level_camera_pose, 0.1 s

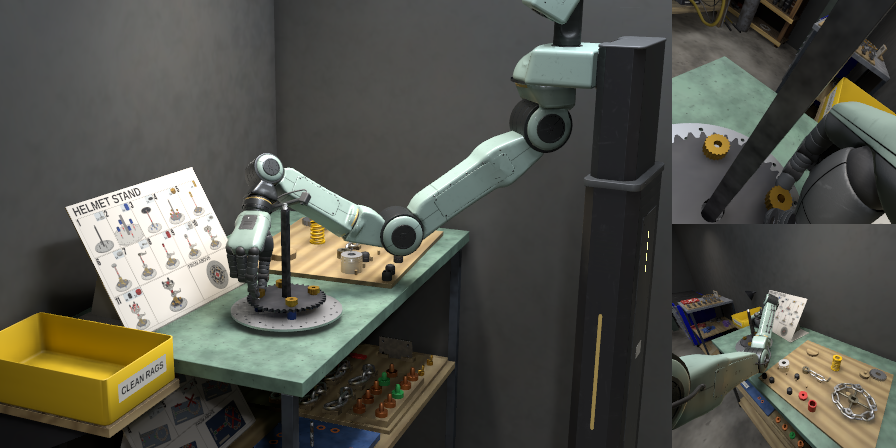R -166 696 1958, 7 100 -6, -34 -4 -94, 7, tips 18 37 147, 21 75 149, 8 53 80, -13 49 72. Camera 763, 0 27 96, 100 0 0
R458674740507600494466496406007t500500500i500500500m500500500r500500500

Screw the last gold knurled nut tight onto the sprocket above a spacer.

R458674740506600492452496412000t500504499i500497499m500500502r500499501
